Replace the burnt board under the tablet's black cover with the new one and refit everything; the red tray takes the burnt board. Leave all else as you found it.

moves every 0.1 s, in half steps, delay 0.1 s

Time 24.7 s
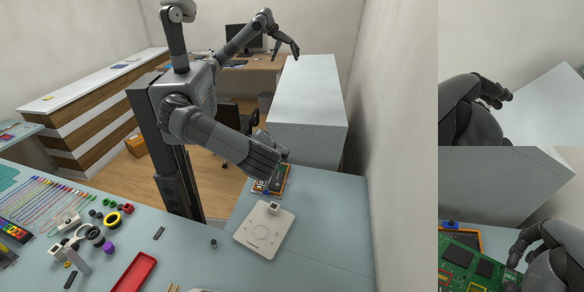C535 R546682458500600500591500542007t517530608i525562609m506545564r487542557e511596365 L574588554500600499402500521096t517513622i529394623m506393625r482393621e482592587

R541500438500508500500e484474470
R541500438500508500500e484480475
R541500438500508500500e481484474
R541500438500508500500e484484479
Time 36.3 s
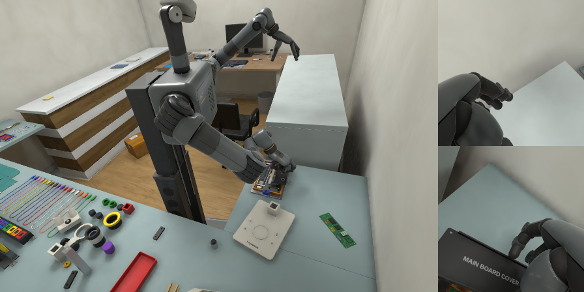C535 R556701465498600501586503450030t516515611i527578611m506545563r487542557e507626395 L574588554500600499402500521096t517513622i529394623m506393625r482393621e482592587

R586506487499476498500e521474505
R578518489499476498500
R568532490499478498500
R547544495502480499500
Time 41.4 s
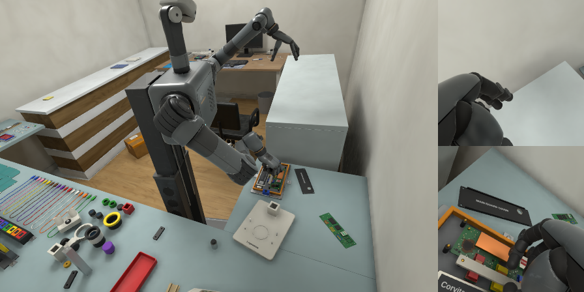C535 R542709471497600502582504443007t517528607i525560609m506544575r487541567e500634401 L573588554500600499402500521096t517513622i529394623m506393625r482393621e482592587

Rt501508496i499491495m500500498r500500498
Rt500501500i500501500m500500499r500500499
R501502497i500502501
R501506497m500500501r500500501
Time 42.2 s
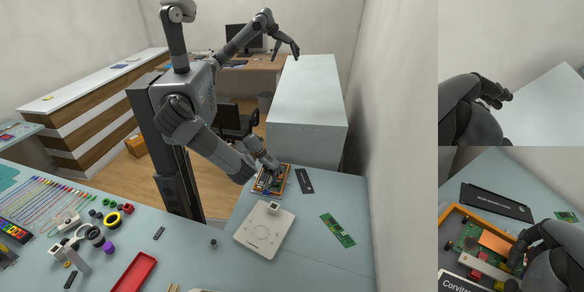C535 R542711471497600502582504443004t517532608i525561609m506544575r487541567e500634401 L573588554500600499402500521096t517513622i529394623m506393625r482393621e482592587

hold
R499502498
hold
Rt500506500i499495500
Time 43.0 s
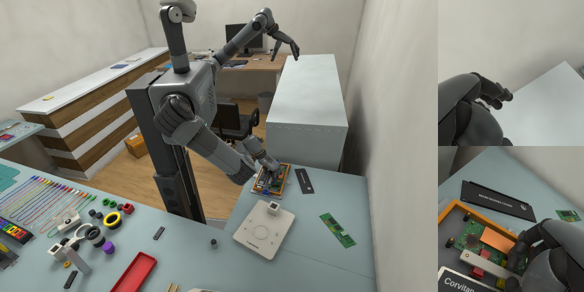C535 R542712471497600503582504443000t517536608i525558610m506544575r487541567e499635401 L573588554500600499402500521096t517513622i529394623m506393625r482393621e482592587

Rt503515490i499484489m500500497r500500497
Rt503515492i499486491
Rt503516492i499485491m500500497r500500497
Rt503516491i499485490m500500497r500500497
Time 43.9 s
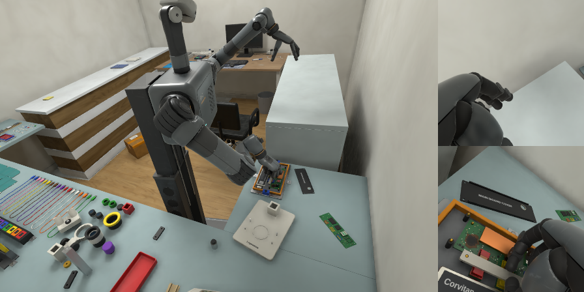C535 R542712471497600503582504442000t517535608i525557610m506544568r487541560e499635401 L573588554500600499402500521096t517513622i529394623m506393625r482393621e482592587

hold
Rt504520488i499481486m500501499r500501499
hold
Rt504521487i498480485m500500499
hold
Rt504522486m500500499r500500499
Ri498479484
Rt505523485
R500498500i498478483m500500499r500500499
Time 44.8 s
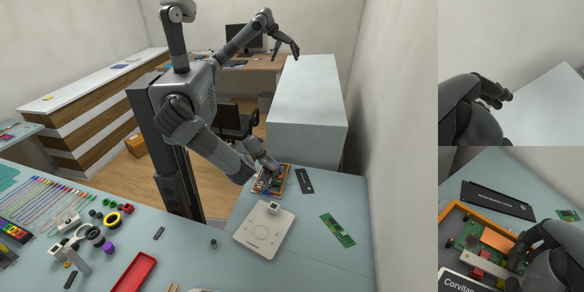C535 R542712471497600503582504442000t517535608i525557610m506545565r487542558e499635401 L573588554500600499402500521096t517513622i529394623m506393625r482393621e482592587

R500494500
R500488500t505524484i498477482
R500482500500500500500
R499484498
R499492498
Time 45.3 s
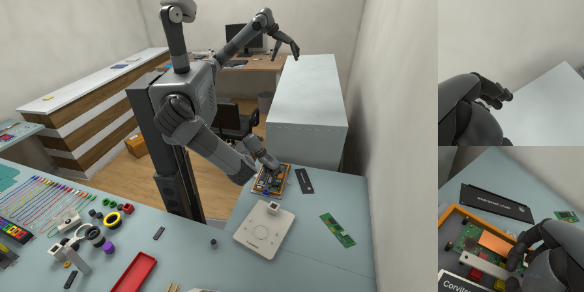C535 R542710471497600503582504442000t517536608i525557610m506545564r486542557e500634401 L573588554500600499402500521096t517513622i529394623m506393625r482393621e482592587

hold
R502506499
R500512500e503498505
R498514501
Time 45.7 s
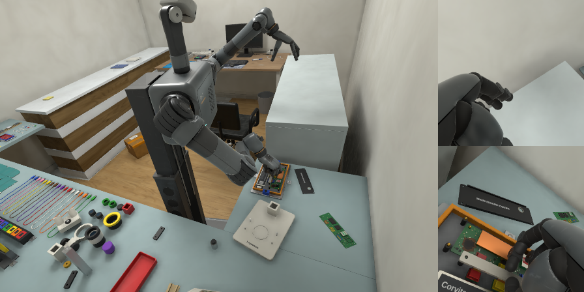C535 R542710471497600502582504442000t517536608i525557610m506545564r486542557e500634400 L574588554500600499402500521096t517513622i529394623m506393625r482393621e482592587

R500512500
hold
hold
hold
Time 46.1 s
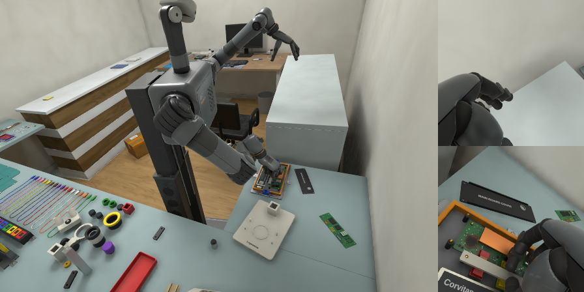C535 R542712471497600503582504442000t517536608i525557610m506545564r486542557e500634401 L573588554500600499402500521096t517513622i529394623m506393625r482393621e482592587

Rt505521486i499480484m500501499r500501499
Rt504519489i499482487
Rt504517490i499484488
Rt503515491i499485489
Rt503514492i499486490
Ri499486491
Rt503513493i499487491
R500500500
R500494500t503512494i499488492
R499488498
R502476495
R508468486
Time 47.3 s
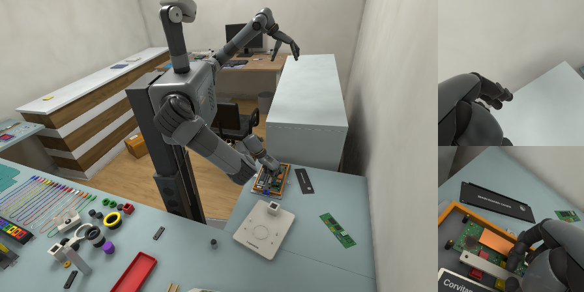C535 R542711471497600503582504442000t517535608i525557610m506546563r486543556e500634401 L574588554500600499402500521096t517513622i529394623m506393625r482393621e482592587

R518472467
R527482446498498501500e511480450
R537490430e509476442
R541496420500498500500e505476438
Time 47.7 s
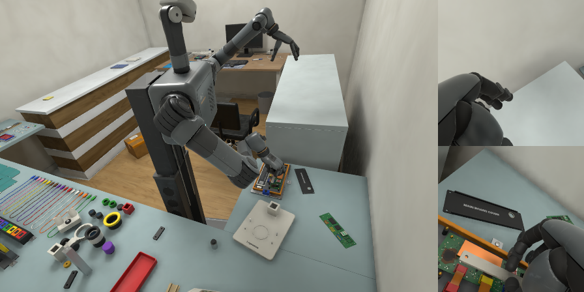C535 R545705464497600502582504443000t517535608i525557610m506546563r486543556e502631393 L573588554500600499402500521096t517513622i529394623m506393625r482393621e482592587

R540500416e499476436
R540502416499498498500e498476442
R541510420497498499500e495478453
R536520428498498501500e493484463
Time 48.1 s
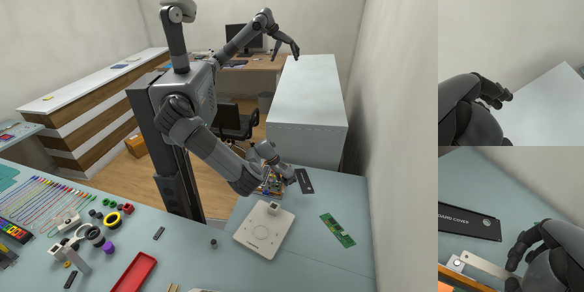C535 R554705446497600502583503444000t517535608i525557610m506546563r486543556e502626380 L573588554500600499402500521096t517513622i529394623m506393625r482393621e482592587

R526532447500498500500e493494479
R515540469
R506536485
R503524496
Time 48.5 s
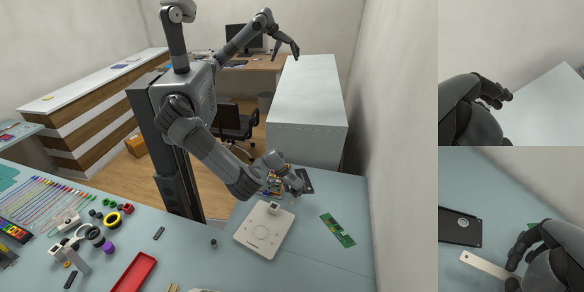C535 R560711434497600501584503445000t517535608i525557610m506546563r486543556e500624375 L574588554500600499402500521096t517513622i529394623m506393625r482393621e482592587

R500510500
hold
hold
hold
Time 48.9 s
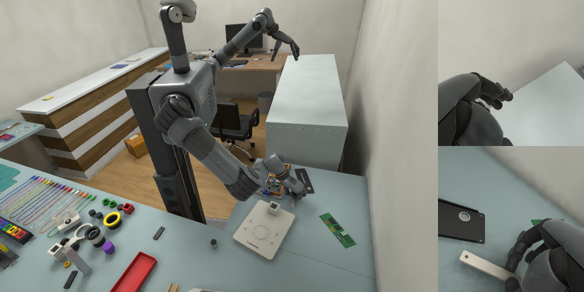C535 R561715434497600501584503445000t517535608i525557610m506546563r486543556e500626376 L573588554500600499402500521096t517513622i529394623m506393625r482393621e482592587

R500502500
R500506500501500502500
R500510500503500505500
R502510499503500505500
R502510499502500504500
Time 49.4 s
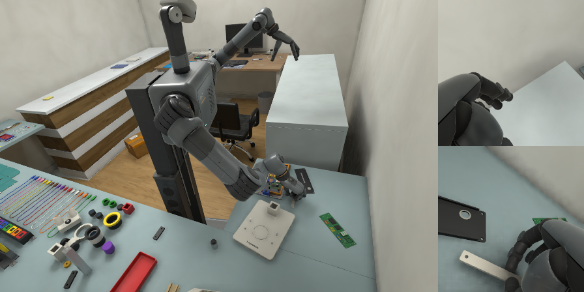C535 R561716434496600502583505445000t517535608i525557610m506546563r486543556e500626377 L573588554500600499402500521096t517513622i529394623m506393625r482393621e482592587

R500508500502500504500
R500506500
R500506500
R498506501
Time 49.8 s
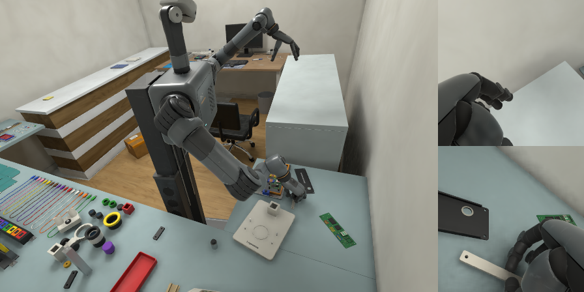C535 R561718434493600503583508445000t517535608i525557610m506546563r486543556e500626377 L573588554500600499402500521096t517513622i529394623m506393625r482393621e482592587

R498504501
R500500500
hold
hold
hold
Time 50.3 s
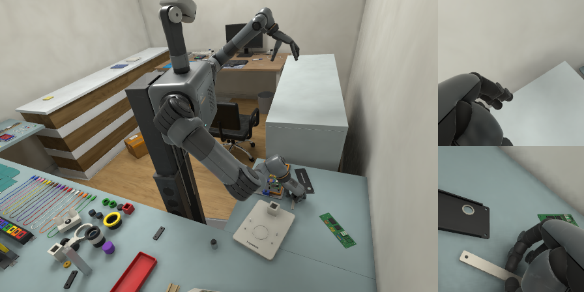C535 R561718434493600504583508445000t517535608i525557610m506546563r486543556e500627377 L573588554500600499402500521096t517513622i529394623m506393625r482393621e482592587

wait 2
Rt502508496i500493496
Rt500501499i500499499
Rt500499500i500501500
Rt500498500i500502500
Rt500497500i500503500
Rt500496500i500504500m500500501
hold
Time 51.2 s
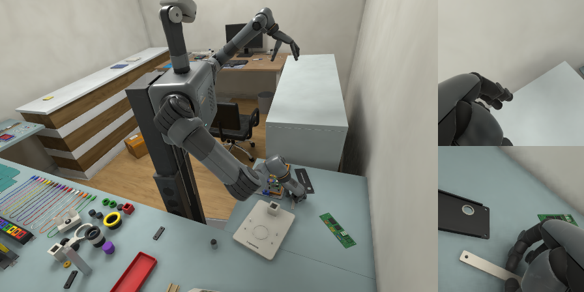C535 R561718434493600504583508445002t517534608i525558609m506546563r486543556e500627377 L573588554500600499402500521096t517513622i529394623m506393625r482393621e482592587

Rt500499500
R499496498
R499486498
R498474501m500499503r500498504
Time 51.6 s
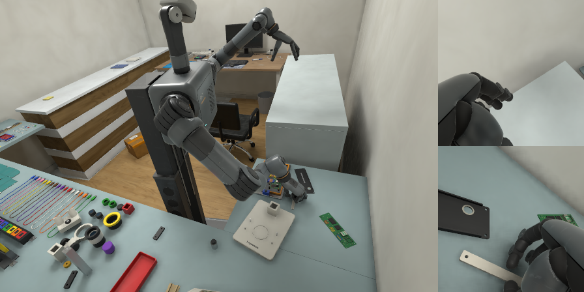C535 R561718434493600504583508445006t517531608i525561609m506546564r486543556e499627377 L573588554500600499402500521096t517513622i529394623m506393625r482393621e482592587

R496456505499502498500m500500505r500499505
R488448516m500500506r500499505
R473456533498502496500m500500506r500499506
R457470551497502495500m500499505e504506516
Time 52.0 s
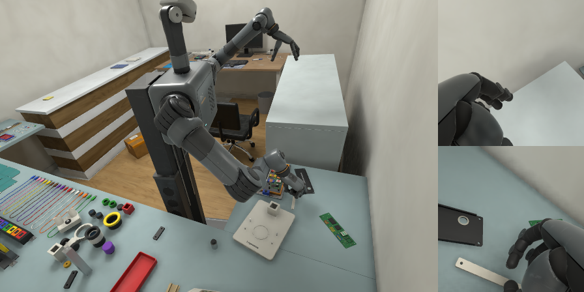C535 R560709435494600503583507445006t517531608i525561609m506545569r487542561e500625374 L573588554500600499402500521096t517513622i529394623m506393625r482393621e482592587

R445484567497502495500m500499504r500499504e504516532
R445498567498502496500t501500499r500499503e500524541
R457510554498502496500
R469518535m500500501
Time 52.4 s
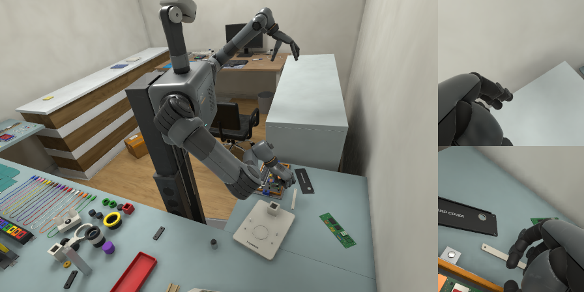C535 R549705448498600502582503443005t517531608i525561609m506544574r487541566e500628380 L573588554500600499402500521096t517513622i529394623m506393625r482393621e482592587

R486520517499502498500
R496518505
R500510500
hold
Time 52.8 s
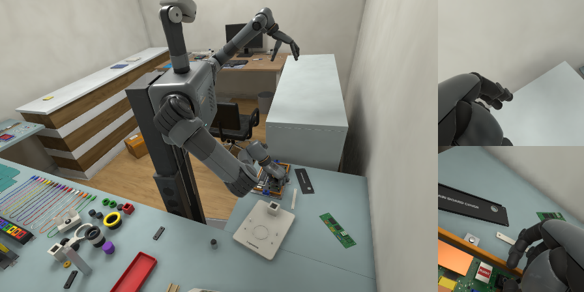C535 R545709453499600501582501442005t518531607i525561609m506544575r487540567e499631385 L573588554500600499402500521096t517513622i529394623m506393625r482393621e482592587

hold
R499504498
R499510498
R500512500
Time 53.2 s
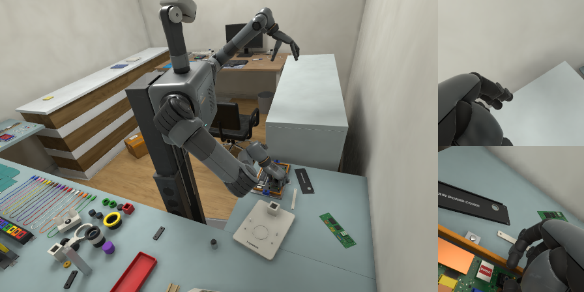C535 R545710453499600501582501442005t518531607i525561609m506544575r487540567e498632385 L573588554500600499402500521096t517513622i529394623m506393625r482393621e482592587

R500510500
R500508500
R500508500
hold
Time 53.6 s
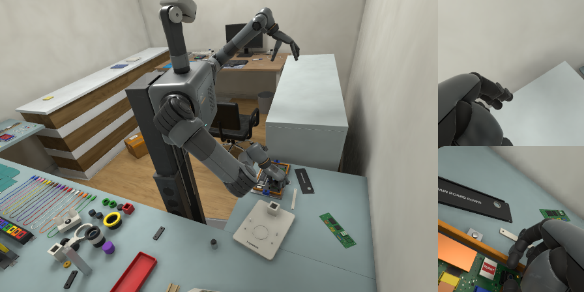C535 R545713453499600501582501442005t518531607i525561609m506544575r487540567e498632386 L573588554500600499402500521096t517513622i529394623m506393625r482393621e482592587

hold
Rt500502500i500497500
Rt500504500i500495500
Rt500504500
Rt500504500i500495500
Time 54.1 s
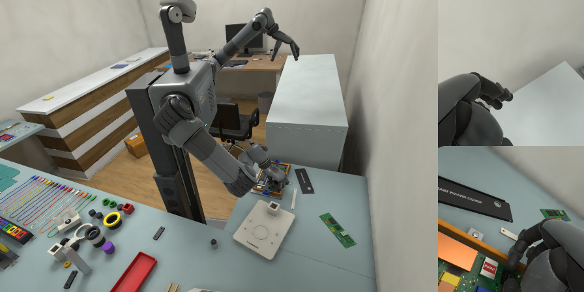C535 R545713453499600501582501442002t518533607i525559609m506544575r487540567e498632386 L573588554500600499402500521096t517513622i529394623m506393625r482393621e482592587

Rt500501499i500498499
Rt501505497i500494496m500500498r500500498
Rt501510494i499490493m500500497r500500497
Rt501511494
Rt502512495i499489494m500500497r500500497
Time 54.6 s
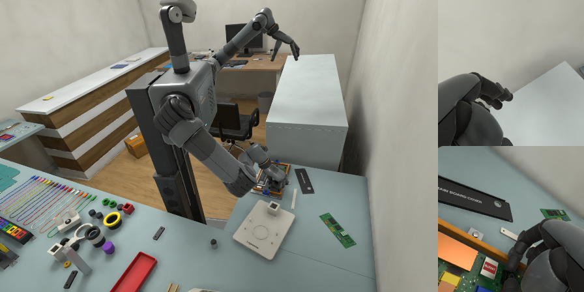C535 R545713453499600501582501442001t517533607i525557609m506544573r487540565e498632386 L573588554500600499402500521096t517513622i529394623m506393625r482393621e482592587

Rm500500497r500500497
Rm500500497r500500497
Rm500500497r500500497
hold
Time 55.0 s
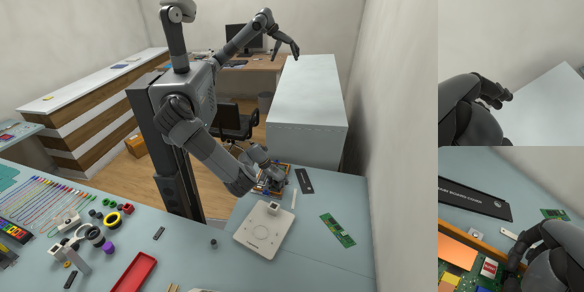C535 R545713453499600501582501442001t517533608i525557609m506544569r487540561e498632386 L573588554500600499402500521096t517513622i529394623m506393625r482393621e482592587

Rt502512494i499488493m500500497r500500497
R500500500
R500498500m500500497r500501498
R500496500
R500494500
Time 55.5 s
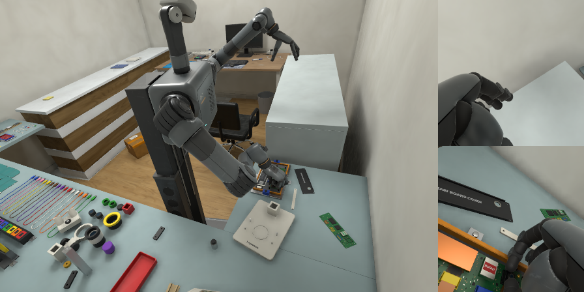C535 R545713453499600501582501442001t517533608i525557609m506544566r487540558e498632386 L573588554500600499402500521096t517513622i529394623m506393625r482393621e482592587

R500492500m500501498r500501499
R500490500
R500488500
R500488500
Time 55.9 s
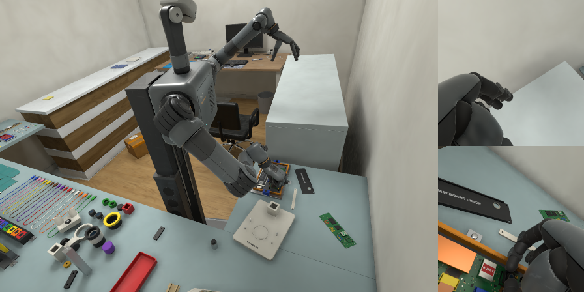C535 R545711453499600501582501442001t517533608i525557610m506545563r487542557e498632386 L574588554500600499402500521096t517513622i529394623m506393625r482393621e482592587

R500492500
hold
hold
R501492497500498500500e508490493
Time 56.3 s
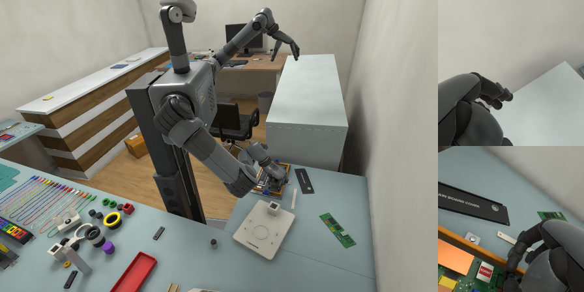C535 R545710453499600501582501442001t517533608i525557610m506545563r487542557e498632385 L574588554500600499402500521096t517513622i529394623m506393625r482393621e482592587

R505482493500496500500
R517476477500492500500
R528478459500488500500
R541484441500486500500
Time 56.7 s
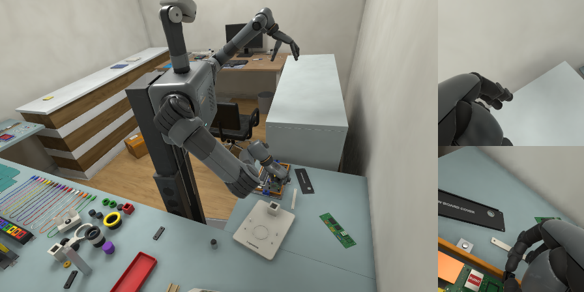C535 R548706449499600501584501446001t517533608i525557610m506545563r487542557e500629382 L573588554500600499402500521096t517513622i529394623m506393625r482393621e482592587

R551492426500484500500
R555496422500482500500e502454442
R555498422500480500500e501454447
R555500422500480500500e495458453
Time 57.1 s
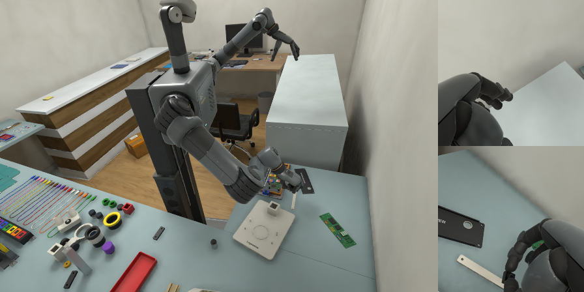C535 R559704434500600501591501458001t517533608i525557610m506545563r487542557e500621370 L573588554500600499402500521096t517513622i529394623m506393625r482393621e482592587

R555500422500482500500e493462458
R554500420500482500500e494464464
R554500420500482500500e494466469
R555498422500482500500
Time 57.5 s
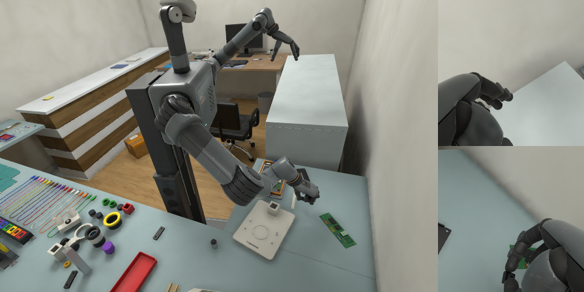C535 R571704416499600500596501471001t517533608i525557610m506545563r487542557e499612361 L573588554500600499402500521096t517513622i529394623m506393625r482393621e482592587

R555498422500482500500
R555498422500480500500
R557500421500480500500
R554500420500482500500e511478499
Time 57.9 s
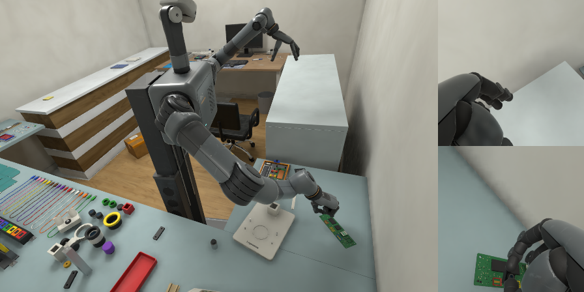C535 R583704399499600500599501486001t517533608i525557610m506545563r487542557e498607357 L573588554500600499402500521096t517513622i529394623m506393625r482393621e482592587

R553502423502482499500e516480505
R551512426500482500500
R546524434500484500500
R536534453500486500500
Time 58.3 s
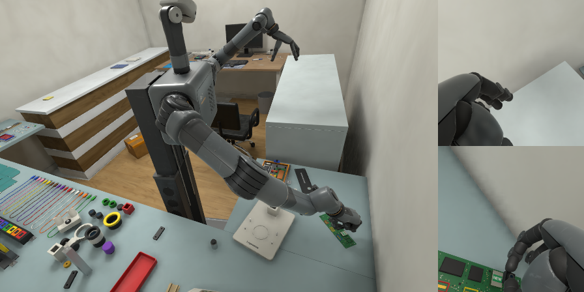C535 R594706382499600500600501499001t517533608i525557610m506545563r487542557e502603358 L573588554500600499402500521096t517513622i529394623m506393625r482393621e482592587

R521542472500488500500
R511534487499492498500
R503524496499496498500
R500514500
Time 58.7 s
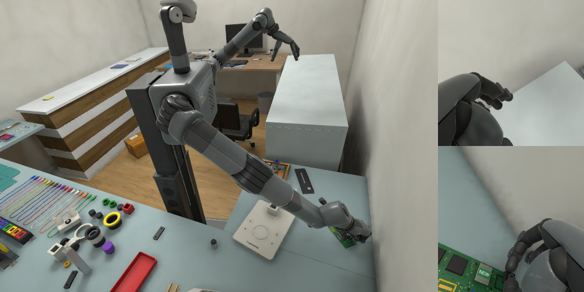C535 R599714377499600500600501507001t517533608i525557610m506545563r487542557e506608367 L574588554500600499402500521096t517513622i529394623m506393625r482393621e482592587

R500504500
R499500498500500500500
hold
hold
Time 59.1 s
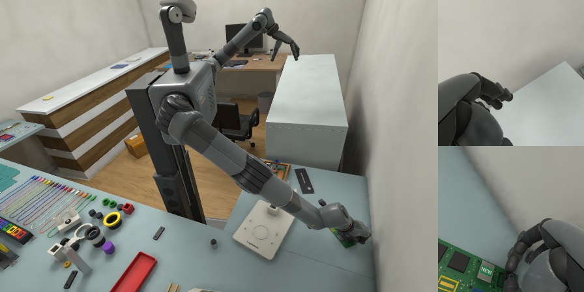C535 R599715377499600500600501508001t517533608i525557610m506545563r487542557e506610368 L573588554500600499402500521096t517513622i529394623m506393625r482393621e482592587

R500504500502498499500
R499510498501496497500
hold
hold
hold
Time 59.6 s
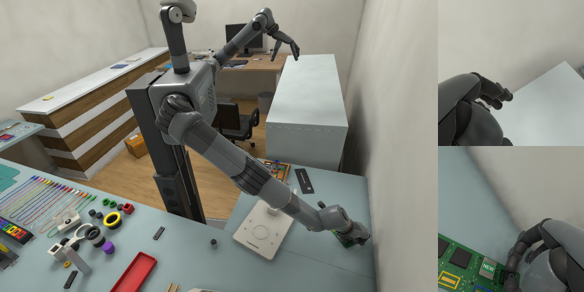C535 R598717376500600500600500509001t517533608i525557610m506545563r487542557e506612369 L573588554500600499402500521096t517513622i529394623m506393625r482393621e482592587

R500500500
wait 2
R503500501
R503502501
R500504500
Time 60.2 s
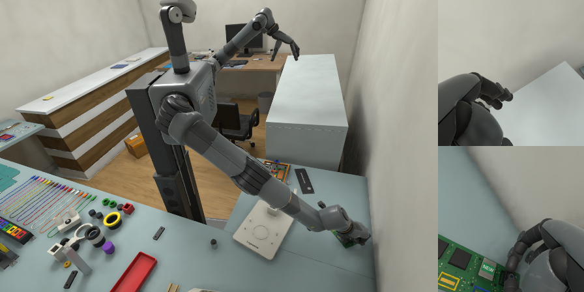C535 R599717376500600501600499509001t517533608i525557610m506545563r487542557e506612369 L573588554500600499402500521096t517513622i529394623m506393625r482393621e482592587

R499508498
R499510498
R499514498
R500516500
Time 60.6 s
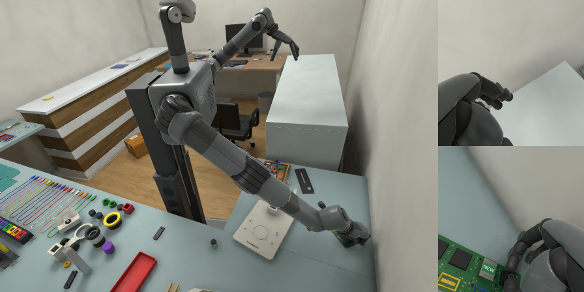C535 R599717376501600501600499509002t517533608i525557609m506545563r487542557e506613370 L573588554500600499402500521096t517513622i529394623m506393625r482393621e482592587

R500514500
hold
R497514499
hold
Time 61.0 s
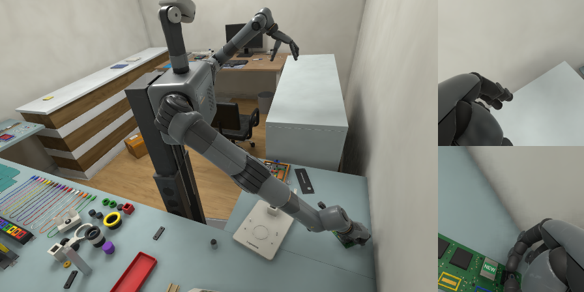C535 R599718376501600501600499509002t517532607i525557609m506545563r487542557e506613371 L573588554500600499402500521096t517513622i529394623m506393625r482393621e482592587

hold
R497510499
R497506499t502510497i499492496r500501500
Rt501503499i500497499
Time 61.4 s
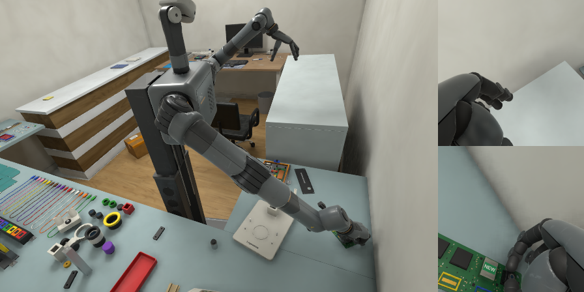C535 R599718376501600501600499509002t517532607i525557609m506545563r487542557e506613371 L573588554500600499402500521096t517513622i529394623m506393625r482393621e482592587

Rt500499500i500501500r500499500
Rt500498500r500499500
Ri500502500
Rt500498500
